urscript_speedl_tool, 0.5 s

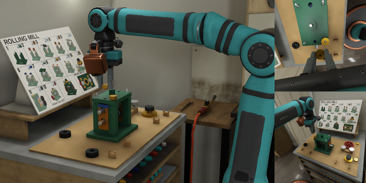R -112 361 1399, 0 100 -1, 95 0 -31, 23. Camera 576, 0 27 96, 100 0 0

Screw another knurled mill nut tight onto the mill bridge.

speedl(in_tool([0.184, 0.086, 0.003, 0.00, 0.01, -1.26]), a=5)
rq_move(254)
